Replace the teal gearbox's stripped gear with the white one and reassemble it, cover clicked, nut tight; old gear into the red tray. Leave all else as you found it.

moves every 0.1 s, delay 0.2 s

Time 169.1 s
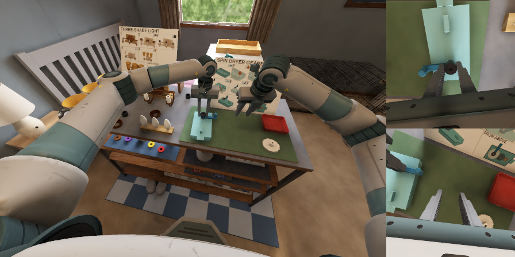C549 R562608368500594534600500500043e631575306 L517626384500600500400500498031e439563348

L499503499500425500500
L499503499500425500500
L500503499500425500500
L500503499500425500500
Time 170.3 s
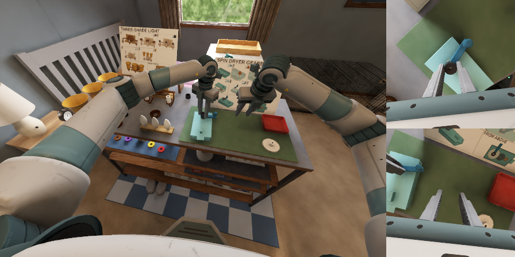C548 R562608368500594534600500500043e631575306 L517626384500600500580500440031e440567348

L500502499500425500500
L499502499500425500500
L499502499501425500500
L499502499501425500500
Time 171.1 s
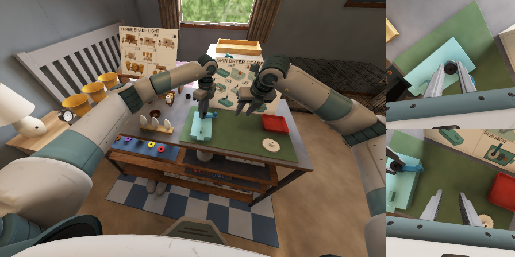C549 R562608368500594534600500500043e631575305 L517625384500600500553500585031e441573347

L499503499500470500511
hold
hold
hold
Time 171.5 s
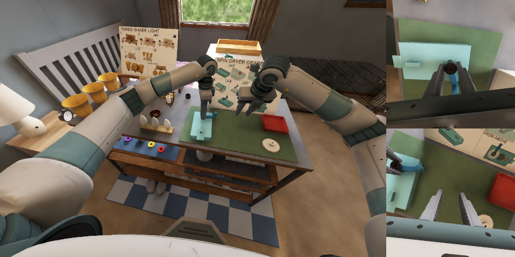C549 R562608368500594534600500500043e631575305 L517626384500600500492500600039e442576347

hold
hold
L500500499500523500500
L499500499500546500500
L499500499500565500500
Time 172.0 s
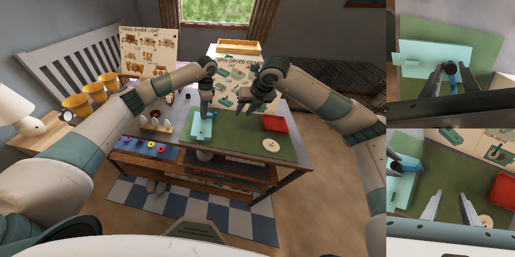C549 R562608368500594534600500500043e631575305 L517626384500600500489500599042e442576347

L499499499500572500500
L499500499500574500500
L499500499500574499500
L499500499500575499500
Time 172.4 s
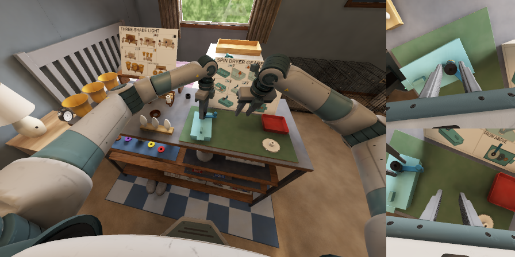C549 R562608368500594534600500500043e631575305 L517626384499600500553501585042e442573347

L499500499500575499500
L500500499500575500500
L499500499500574500500
L499499499500574500500
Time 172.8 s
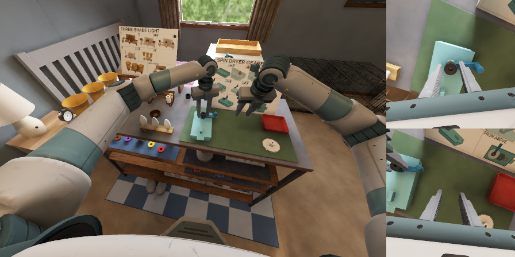C549 R562608368500594534600500500043e631575305 L517626384500600500598500518042e441570347

L499500498500575499500
L499500499500575499500
L499500499500575500500
L499500499500575500500
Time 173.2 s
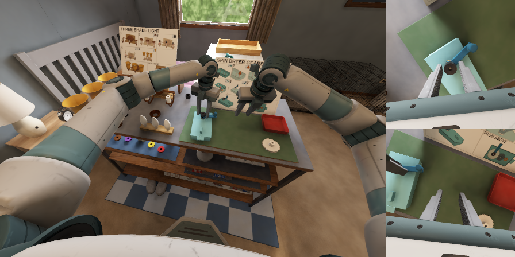C549 R562608368500594534600500500043e631575305 L517626384500600500580500440042e440567348

L500500499500575500500
L499500499500575500500
L499500499500574500500
L499500499500574500500
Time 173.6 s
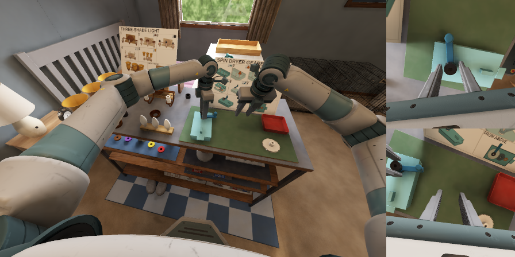C549 R562608368500594534600500500043e631575305 L517626384500600500509500400042e440565348

L499500499500574500500
L499500499500575500500
L499500499499575500500
L499500499499575500500
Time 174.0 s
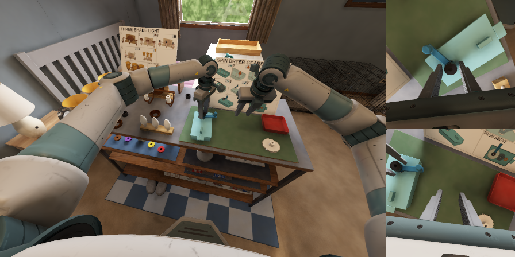C549 R562608368500594534600500500043e631575305 L517626384500600501433500425042e440563348

L499500499500575500500
L499500499500575500500
L499500499500575500500
L499500499500575500500
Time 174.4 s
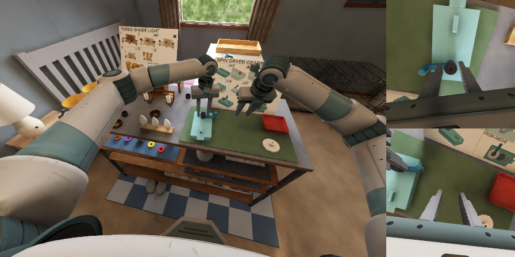C549 R562608368500594534600500500043e631575305 L517625384500600500400500499042e440562348

L500500499500571500500
L499500499500552500500
L499500499
hold
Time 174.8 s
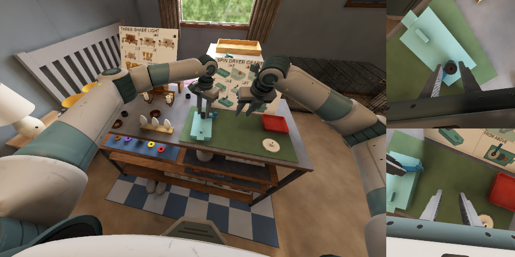C549 R562608368500594534600500500043e631575305 L517625384500600500430500572042e439560348

L499500499500503500460
L499501499500501500460
L499501499500500500469
hold
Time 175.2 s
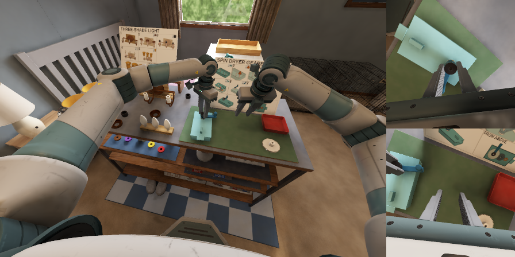C549 R562608368500594534600500500043e631575305 L517625384500600500443500582031e440560348

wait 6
L499502499500477500500
L499503499500454500500
L499503499500435500500e501508499
L499504499500428500500
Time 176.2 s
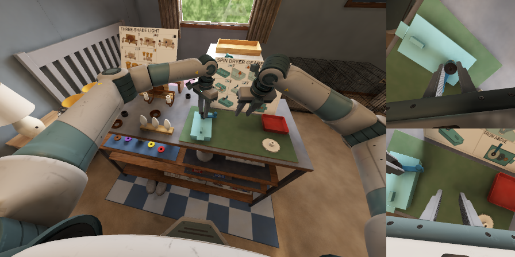C549 R562608368500594534600500500043e631575305 L517625384500600500435500576031e440560349

L499504499500426500500
L499503499500425500500
L499503499500425500500
L499503499500424500500
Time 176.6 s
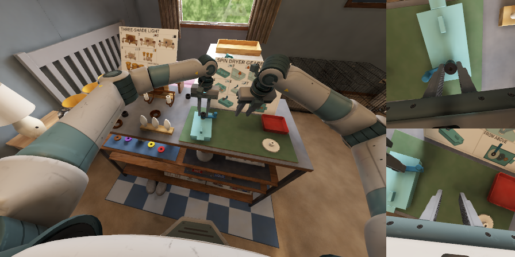C548 R562609368500594534600500500043e631575306 L517625385500600500400500508031e440562349

L499503499500424500500
L499503499500424500500
L499503499500425500500
L499503499500425500500
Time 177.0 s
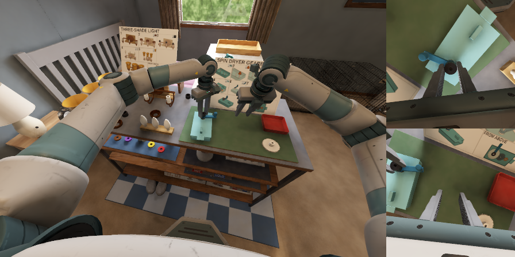C549 R562609368500594534600500500043e631575306 L517625384500600500427500432031e440563348

L499503499500425500500
L499503499500425500500
L499503499500425500500
L499503499500424500500
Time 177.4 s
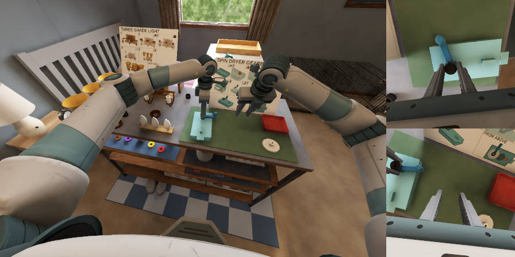C548 R562609368500594534600500500043e631575306 L517625384500600500500500400031e440565348

L499503499500424500500e504511499
L499503499500424500500
L499503499500425500500
L499503499500425500500
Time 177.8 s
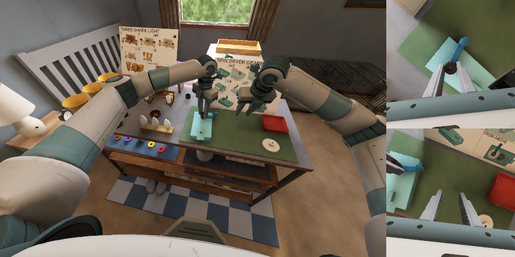C548 R562608368500594534600500500043e631575306 L517625384500600500574500433031e440566348

L499503499500425500500
L499503499500424500500
L499503499500424500500
L499503499500424500500
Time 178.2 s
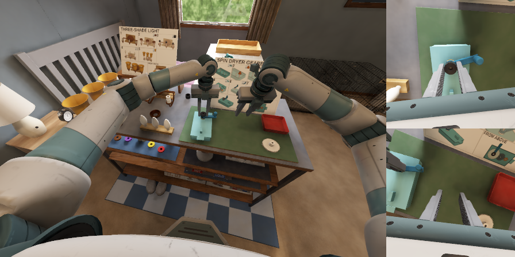C549 R562608368500594534600500500043e631575306 L517625384500600500600500508031e440569348

L499503499500425500500
L499503499500425500500
L499503499500425500500
L499503499500428500500
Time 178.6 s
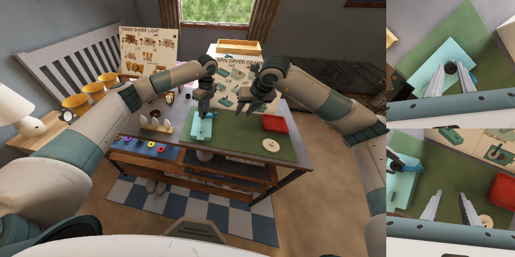C549 R562608368500594534600500500043e631575306 L517625384500600500561500579031e441572347

L499503499500447500500
L499503499500470500511
hold
hold
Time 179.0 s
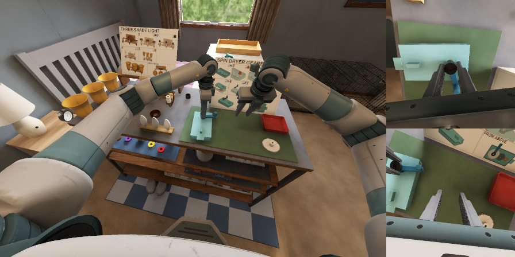C549 R562608368500594534600500500043e631575306 L517625384500600500494500600031e442575347

hold
hold
hold
hold
hold
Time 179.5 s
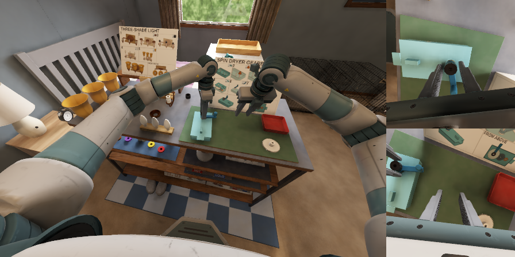C549 R562608368500594534600500500043e631575305 L517626384500600500488500599042e442575347

L499501499500523500500
L499501499500546500500
L499500499500565500500
L499500499500571499500
L499500499500573499500
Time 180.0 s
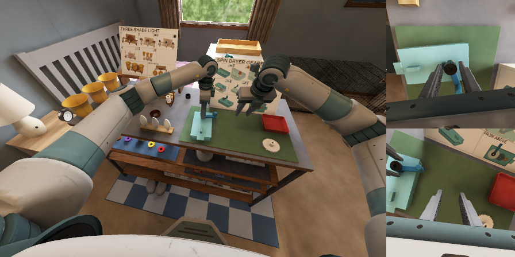C549 R562608368500594534600500500043e631575305 L517626384500600500516500599042e442575347

L500500499500574499500
L499500499500575500500
L500500499500575500500
L499500499500575500500
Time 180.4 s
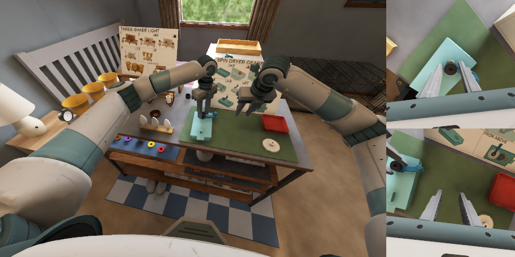C549 R562608368500594534600500500043e631575305 L517626384500600500583500556042e441571347

L499500499500575500500
L499500499500575500500
L499500498500575500500
L499500499500575499500
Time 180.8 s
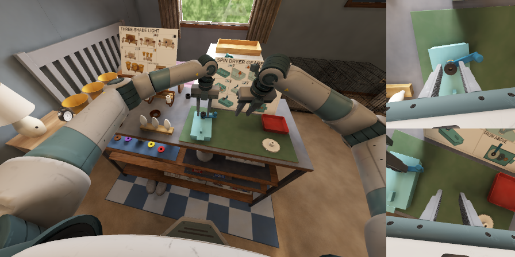C549 R562608368500594534600500500043e631575305 L517625384500600500597500477042e441568348

L499500499500574500500
L499500499500574500500
L499500499500574500500
L499500499500575500500
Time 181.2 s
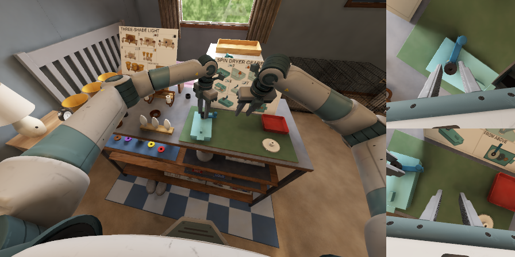C549 R562608368500594534600500500043e631575305 L517625384500600500549500413042e440566348

L499500499500575500500
L499499499500575500500
L499500499499575500500
L499500499499575500500
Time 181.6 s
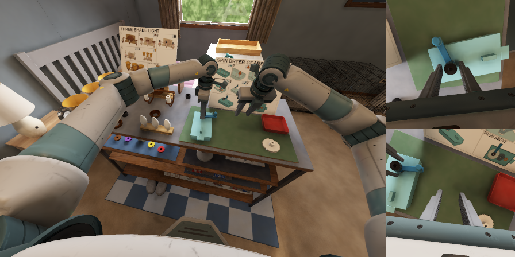C549 R562608368500594534600500500043e631575305 L517625384500600501469500405042e440564348

L499500499500575500500
L499500499500575500500
L499500499500575500500
L499500499500574500500
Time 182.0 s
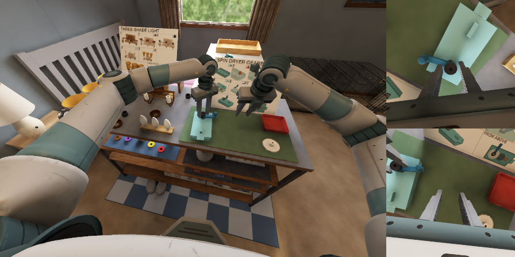C549 R562608368500594534600500500043e631575305 L517625384500600500409500459042e440562348

L500500499500574500500
L500500499500574500500
L499500499500571500500
L499500499500552500500
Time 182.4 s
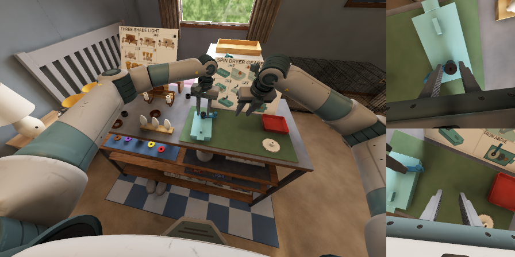C549 R562608368500594534600500500043e631575305 L517625384500600500408500539042e439561348

L499500499500530500500
hold
L499501499500503500460
L499501499500501500460
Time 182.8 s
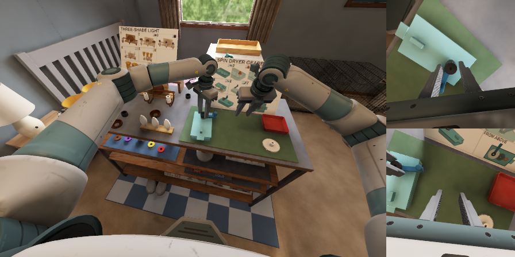C549 R562608368500594534600500500043e631575305 L517625384500600500442500581042e439560348

L499501499500500500467
hold
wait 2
L499502499500477500500
L499502499500454500500
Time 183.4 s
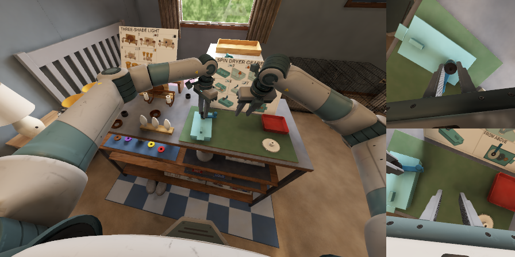C549 R562608368500594534600500500043e631575305 L517625384500600500443500582031e440560349

L499503499500435500500e503506500
L499503499500428500500
L499503499500426500500
L499503499500425500500
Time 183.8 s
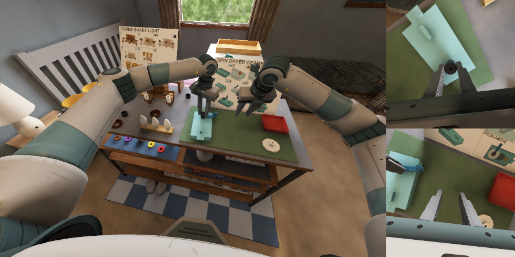C549 R562608368500594534600500500043e631575306 L517625384500600500412500547031e440560349

L499503499500425500500
L499503499500425500500
L499503499500425500500
L499503499500425500500e502509499
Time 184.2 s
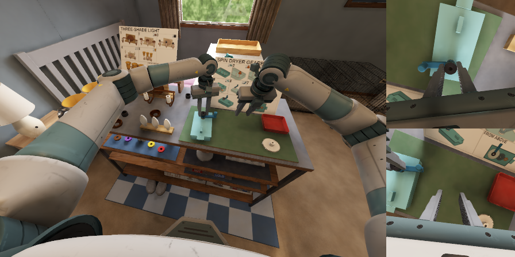C548 R562608368500594534600500500043e631575306 L517624385500600500405500468031e440561349

L499503499500425500500
L500503499500425500500
L500503499500425500500
L500503499500425500500
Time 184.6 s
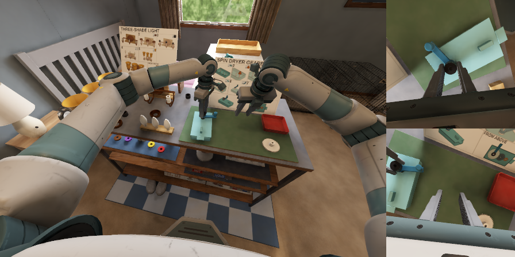C549 R562608368500594534600500500043e631575306 L517625384500600500459500409031e440564348

L500503499500425500500
L499503499500425500500
L499503499500425500500
L499503499500425500500
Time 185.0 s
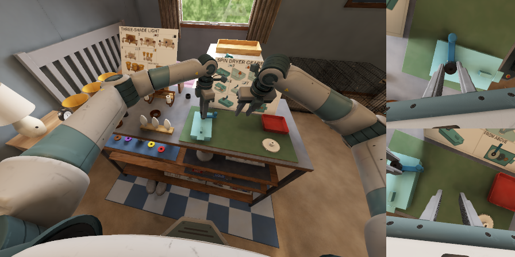C548 R562608368500594534600500500043e631575306 L517625384500600500539500408031e440565348

L500503499500425500500
L500503499500425500500
L499503499500425500500
L499503499500425500500
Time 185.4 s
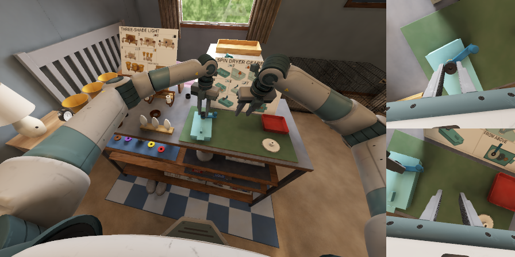C548 R562608368500594534600500500043e631575306 L517625384500600500594500466031e440567348

L499503499500425500500
L499503499500425500500e504512498
L499503499500425500500
L500502499500428500500
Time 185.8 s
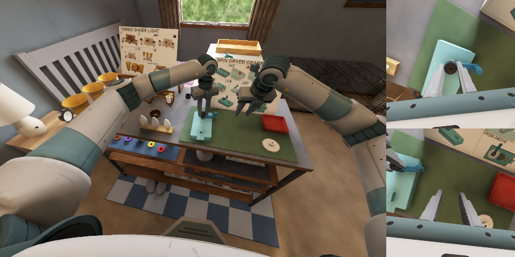C549 R562608368500594534600500500043e631575306 L517625384500600500589500546031e441569348

L500498499500447500500
L499493499e502494501
L499488499e500486502
L499485499e500480503
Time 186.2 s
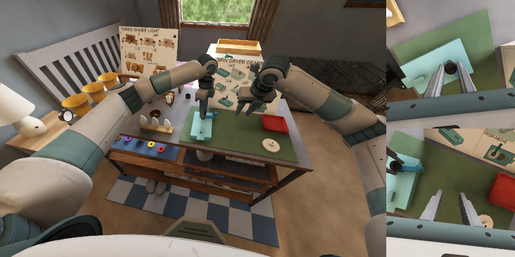C549 R562608368500594534600500500043e631575305 L517625384500600500537500593031e442573347

L499489498
hold
L499498499
hold
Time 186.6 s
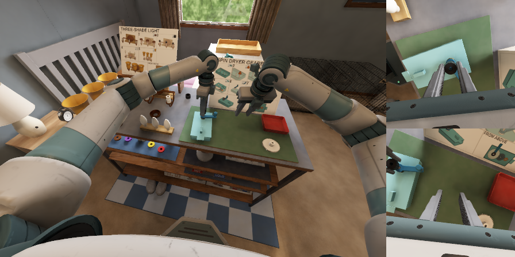C549 R562608368500594534600500500043e631575305 L517620384500600500532500595031e441568348

hold
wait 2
R489503504500498501500e496494505 L496500509500503500500
R479507511501496502500e492490509 L491499520500506500500
R465511519501493504500e483494515 L485498536500511500500
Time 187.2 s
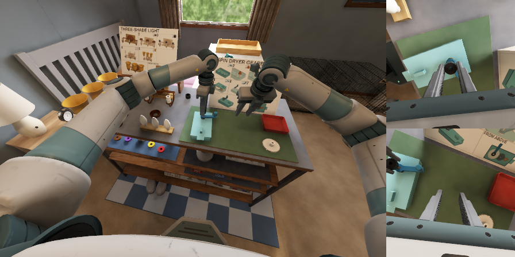C549 R562608368500594534600500500043e631575305 L517620384500600500532500595031e441568348

R455514525501491506500 L479497547501515500500
R449516527501490507500 L476498554501518500500
R448516527502490507500 L476502555501519500500
R455514523502491506500 L479516547501519500500
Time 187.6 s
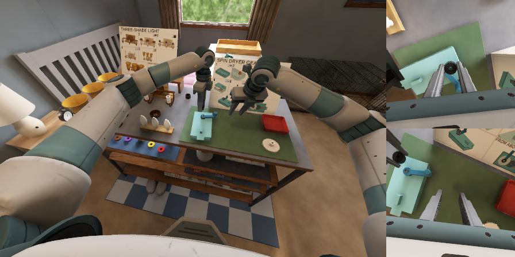C549 R553611373494594534600504506043e627574309 L513620393500600499541501591031e443565348

R464511518502493505500 L484530536502519500500
R477507511 L489542522502517500500
L494546511502514500500
L497540503501509500500
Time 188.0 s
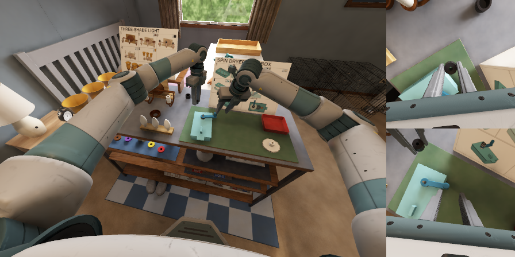C549 R539616381485593534598510516043e618578314 L507623409500600499559501581031e448563348

L499531499501505500500
L500518499
L499510498500501500515
L499503499
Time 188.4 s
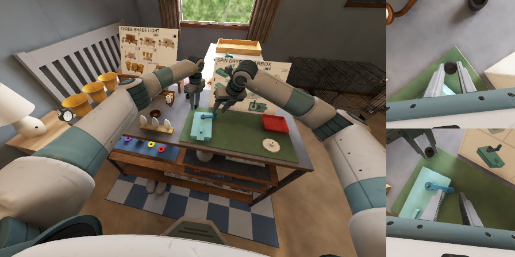C549 R536617382483592534598511518043e616578315 L506636412500600500569500573031e450569347

hold
hold
hold
hold
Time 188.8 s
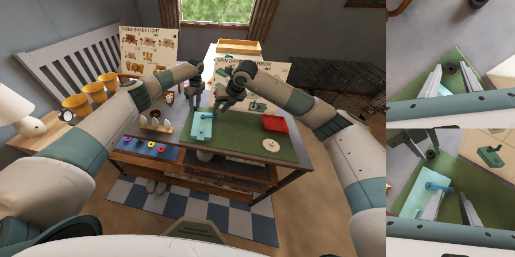C549 R536617382483592534598512518043e616579315 L506638412500600500569500572046e450570347

hold
hold
L500500498
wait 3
R497512504501500500500 L499489499
R495523508 L499478499
R494530511501500499500 L499462499
R494528511 L499453499
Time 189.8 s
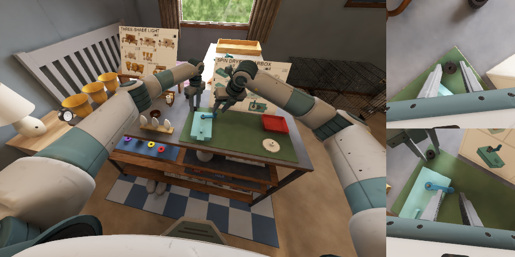C549 R536617383483592534598512518043e616579315 L506638412500600500569500572046e450570347

R496520507 L496448502
L493449506
L488462512
L486477514
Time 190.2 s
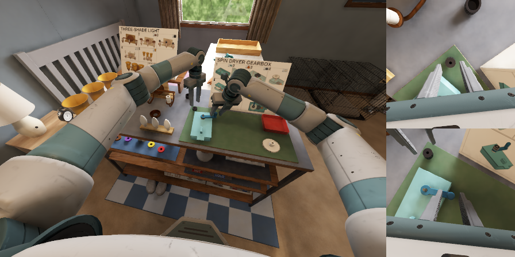C549 R534626386483592535598511518043e613583315 L506624413500600500569500572046e449563348

L489490511
L493496506
hold
R500500499500500500460
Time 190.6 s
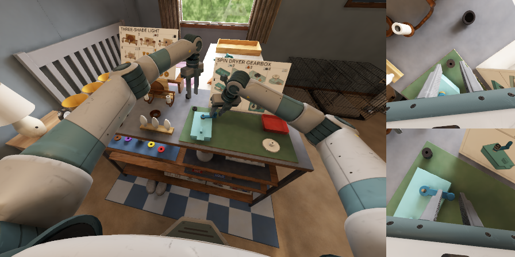C549 R534627387484592535598511518043e613584315 L502615417500600500569500572046e452556348

R500500499500500500460
R500500499500500500466
hold
hold
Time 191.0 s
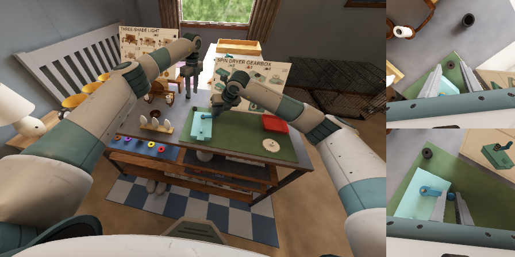C549 R534627387484592535598511518019e613584315 L501614418500600500569500572046e452555348

hold
R499495499501500496500
R499489499500499492500
R498482499500499491500
R499477498500500492500
R506472494500504495500
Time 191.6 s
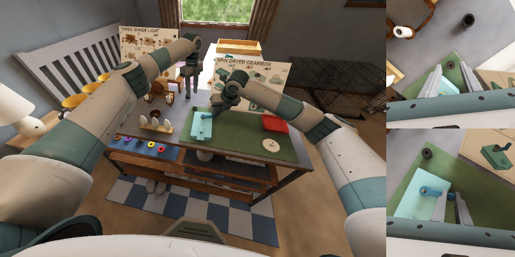C549 R534626387486593535598508518019e612582316 L501614418500600500569500572046e452555348

R516471489500508497500
R534479482500513498500
R550493476500517499500
R555512475500518500500
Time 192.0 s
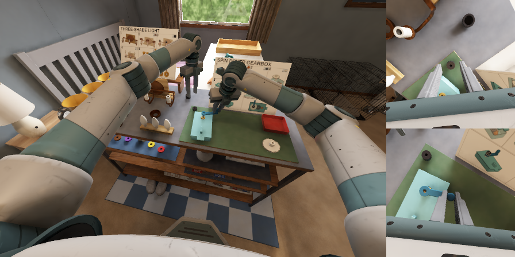C549 R536617385494593536599501515019e610576319 L501614418500600500569500572046e452555348

R550529477499517500500
R534545484499513500500
R518552491
R506548496500504499500
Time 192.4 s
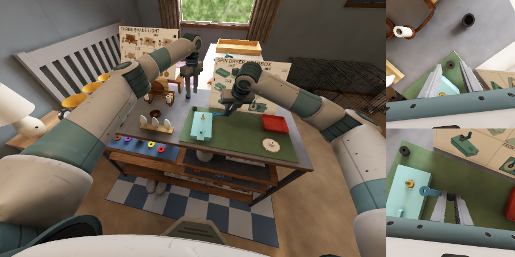C549 R551618378501593536600501497019e621578312 L501614418500600500569500572046e452555348

R501537499
R499522499
R499510499501500500524
hold
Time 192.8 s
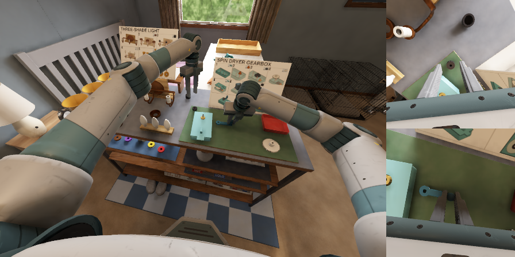C549 R556633376504593535599500490019e624586308 L501614418500600500569500572046e452555348

hold
hold
hold
hold
